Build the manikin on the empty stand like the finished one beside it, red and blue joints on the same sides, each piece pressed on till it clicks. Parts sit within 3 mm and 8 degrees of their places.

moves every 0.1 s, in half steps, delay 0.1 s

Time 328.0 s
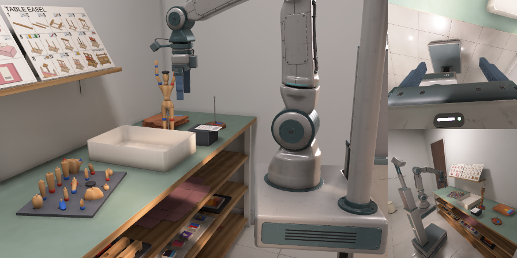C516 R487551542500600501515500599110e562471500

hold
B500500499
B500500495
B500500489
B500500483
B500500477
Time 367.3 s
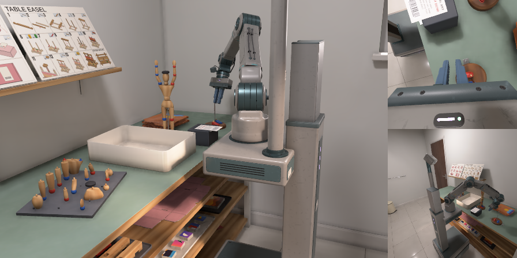C516 R523596725476592469420499561013e556501672

R425476372498506501500
R422480373498506501500
R420484374498506501500
R418488375498506501500
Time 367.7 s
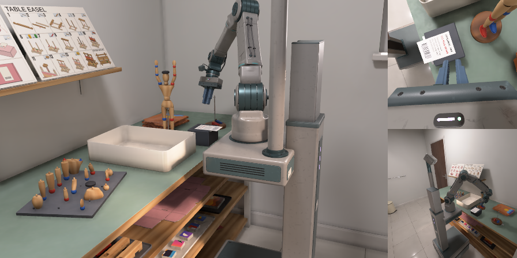C516 R507591699474592470423499564013e551486654

R418492375498506501500
R416494376498506501500
R414496377498506501500
R413498380498506501505
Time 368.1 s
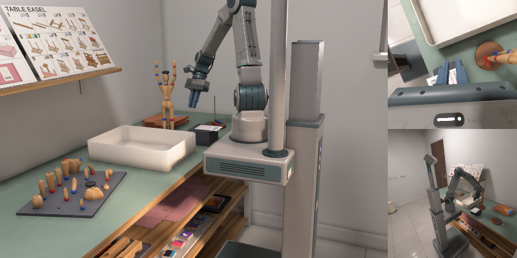C516 R489590672472592471426499567013e545478639

R413498380498508501500
R413500380498508501500
R412502380498506501500
R410506381498506501500
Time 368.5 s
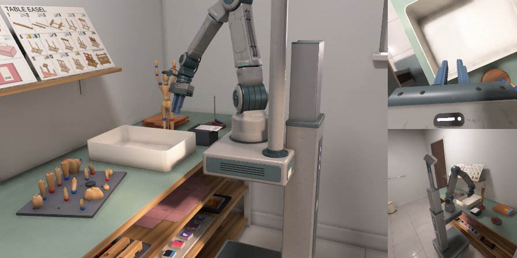C516 R471590647471591471430500571018e539475628

R409506384498506501500
R408506382498506501500
R406508383499506503500
R406510383499508503500
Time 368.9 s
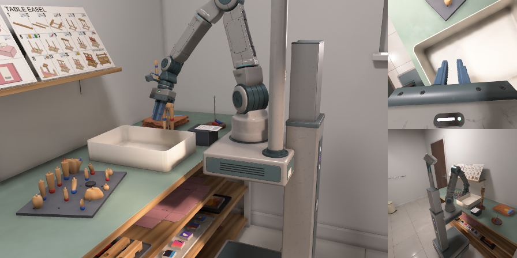C516 R452591622469591472433500574018e531475625

R405512386498508501500
R403512387498506501500
R402514387499506503500
R402516387501506502500
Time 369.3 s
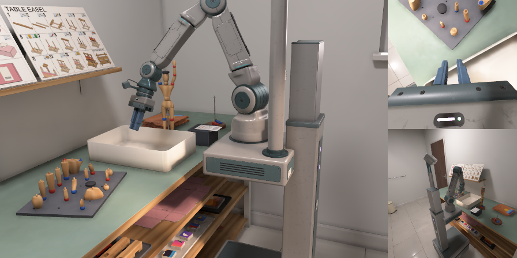C516 R432594598467591473437501578018e516479623

R402518387501508502500
R400518388
R401520390499506503500
R398522394498506501500
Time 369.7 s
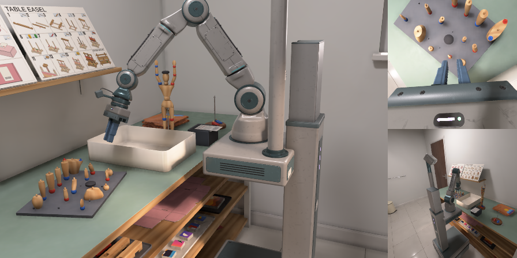C516 R412597574466590474440500580018e498486610

R396524395500506500500
R395528397501504502500
R394530400
R397532410501502502500
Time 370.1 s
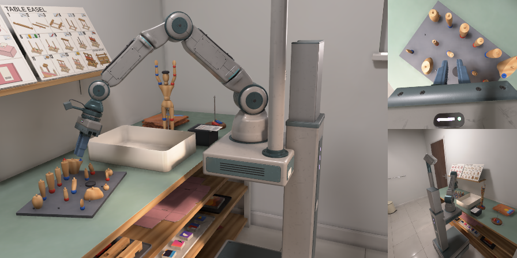C516 R391603552465590475443500582018e482499594

R403532422
R416532440
R430530460
R447526481
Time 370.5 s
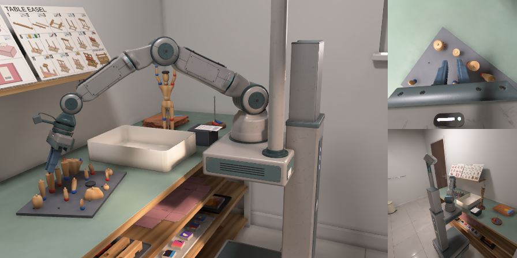C516 R372609536464590476444500583018e469519580

R466518494
R483510502
hold
hold
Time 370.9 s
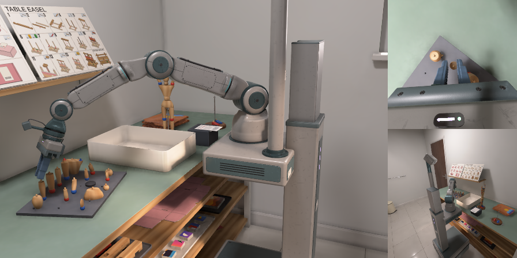C516 R366612534464590476444500583018e464530578

hold
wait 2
R499500503
hold
hold
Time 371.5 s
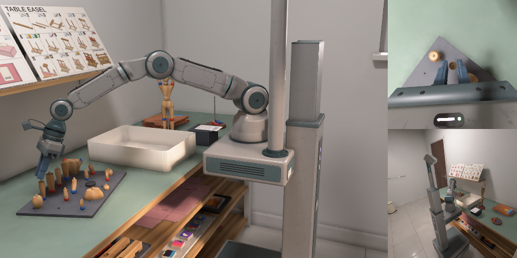C516 R366612535464590476444500583018e464530578

hold
R500510500
R500520500
R500518500
hold
